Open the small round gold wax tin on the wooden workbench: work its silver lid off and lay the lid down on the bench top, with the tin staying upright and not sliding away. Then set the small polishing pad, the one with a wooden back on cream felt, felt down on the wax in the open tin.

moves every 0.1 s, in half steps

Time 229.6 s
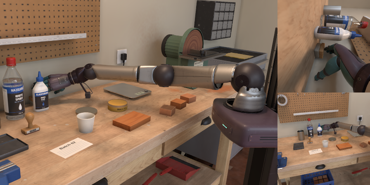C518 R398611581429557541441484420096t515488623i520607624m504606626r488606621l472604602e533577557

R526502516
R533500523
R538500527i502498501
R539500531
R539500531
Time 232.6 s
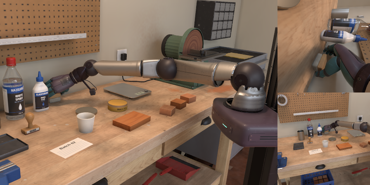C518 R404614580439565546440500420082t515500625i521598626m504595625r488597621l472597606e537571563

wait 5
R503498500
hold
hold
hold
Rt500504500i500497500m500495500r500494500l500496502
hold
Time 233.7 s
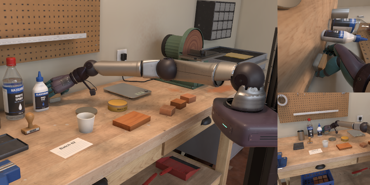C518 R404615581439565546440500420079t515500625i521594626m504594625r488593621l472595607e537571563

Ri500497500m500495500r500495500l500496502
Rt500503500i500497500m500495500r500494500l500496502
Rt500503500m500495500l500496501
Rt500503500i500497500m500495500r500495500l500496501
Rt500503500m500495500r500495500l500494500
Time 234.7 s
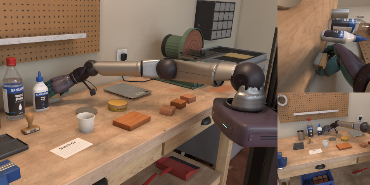C518 R404615581439565546440500420061t515507625i521586626m504580626r488577621l472578609e537571563

Ri500497500r500495500l500495500
Ri500497500r500495500l500495500
Ri500496500r500495500l500495500
Ri500496500r500495500l500495500
Ri500496500r500501500l500495500
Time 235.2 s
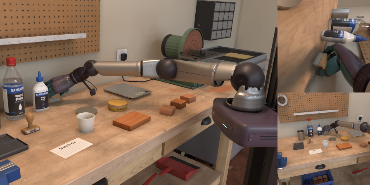C518 R404615581439565546440500420061t515504625i521580626m504581625r488571622l472570609e537571563

Ri500495500l500495500
Ri500498500l501495500
Rt500507500i500497499m500499500r500503500l501509500
Rt500515500i500494499m500497500
Rt501519499i499491499m500496500r500501500l500509500
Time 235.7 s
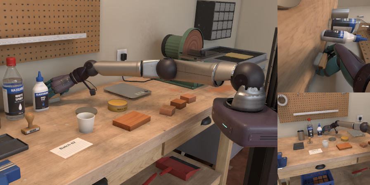C518 R404615581439565546440500420057t515507625i521579625m504580625r488575622l473575609e537571563

R503492500i499490499r500498500
R507474504t501517498i499487498m500494499l500498500
R515448511t501517498i500485498m500493499r500498500l500497500
R529422516m500493499r500498500l500497500
R545410517r500498500
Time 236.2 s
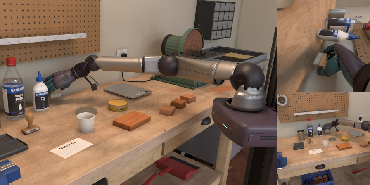C518 R406607582439565546440500420053t515509624i521577625m504577625r488572622l472574609e539567565

R572420507501504501500
R600442492500506500500t501518498i499488498m500496499r500498500e605422581
R624466478500508500500e621408579
R639482467500508500500e626396564
R644492462500508500500e618376540
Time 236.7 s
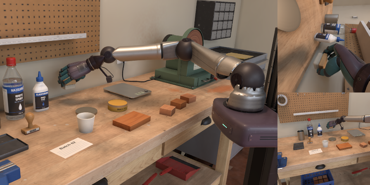C518 R426597581441563549436500423053t515509624i521577625m504577625r488571622l472573609e557551579

R646496460499508499500e604358514
R632500463
R616500468499506499500
R605502469
R609498467499506499500
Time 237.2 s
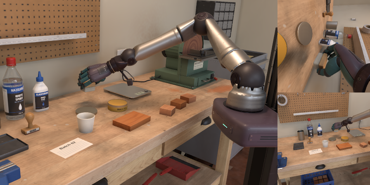C518 R449598574442563552433500425053t515509624i521577625m504577625r488571622l472573609e572522576

R623492467497508497500
R639488470499510499500
R645486473500512500500
R639492473500510500500
R623498472500508500500
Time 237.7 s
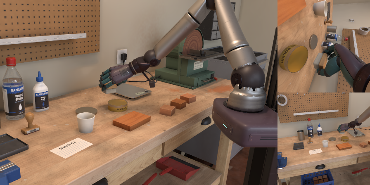C518 R474596568446564554429500429053t515509624i521577625m504577625r488571622l472573609e576494553

R594516478501506499500
R559532486
R528534493
R511524497
hold
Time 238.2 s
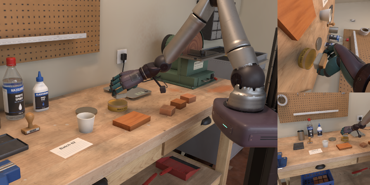C518 R484601566447564555428500431053t515509624i521577625m504577625r488571622l472573609e577491549

hold
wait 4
R500500500
hold
hold
hold
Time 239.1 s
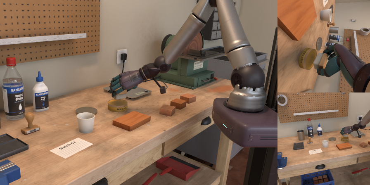C518 R484601566447564556428501431053t515509624i521577625m504577625r488571622l472573609e577491549

R503512500
R503524500e489516517
R503534500
R501534499
hold
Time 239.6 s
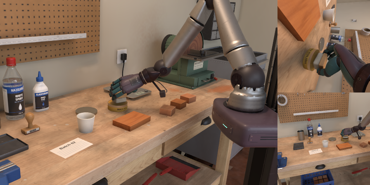C518 R484606566447564556428501431053t515509624i521577625m504577625r488571622l472573609e575494552

R503512497
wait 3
Rt500513499i500491499
Rt500504500i500497500m500499500r500499500
Rt500499500i500501500m500501500r500501500l500501500
Rt500497500i500503500m500503500r500504500l500504500
Rt500496500i500505500m500505500r500506500l500506500
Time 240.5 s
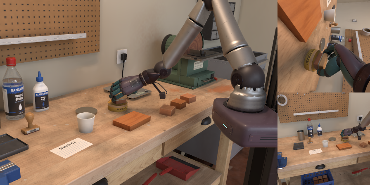C518 R484607566447564555428500431058t515506624i521580626m504579625r487572622l472575609e574495553

Rt501486500i500519500m500519500r500527499l500522497
Rt500486500i500520499m500519500r501530499l500522496
Rt500492500i500513499r500521499
Rt500499500r500506500l500505498
Rt500502500r500499500
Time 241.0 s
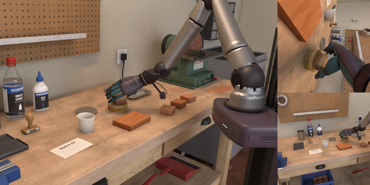C518 R484607566447564555428501431092t515493624i521600625m503599625r488602621l472598606e574495553

Ri500499500r500498500
hold
hold
hold
R503478500
R503456500
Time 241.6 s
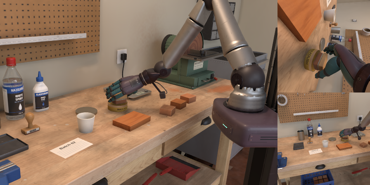C518 R484606566447564556428501431090t515494624i521599625m503600625r488600621l472600605e574495552

R507428498
R511412497
R525404496
R535404494
R545404492
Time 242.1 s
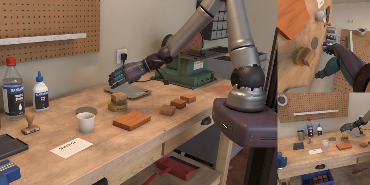C518 R487589566447564555428500431090t515494624i521599625m503600625r488600621l472600605e585486544

R546408494
R545416492e569462422
R539428493
R527452495
R517474496
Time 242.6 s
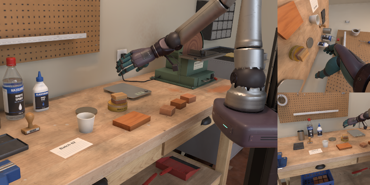C518 R495575564447564556428501431090t515494624i521599625m503600625r488600621l472600605e598479530

R507490498
hold
hold
hold
hold
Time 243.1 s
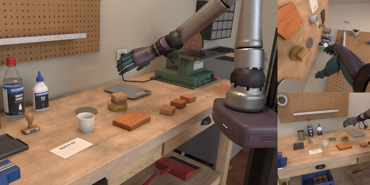C518 R495575564447564555428501431090t515494624i521599625m503600625r488600621l472600605e598478528

hold
hold
hold
hold
hold
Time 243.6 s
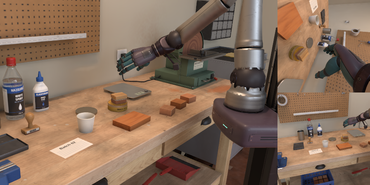C518 R495575564447564556428501431090t515494624i521599625m503600625r488600621l472600605e598478528

done
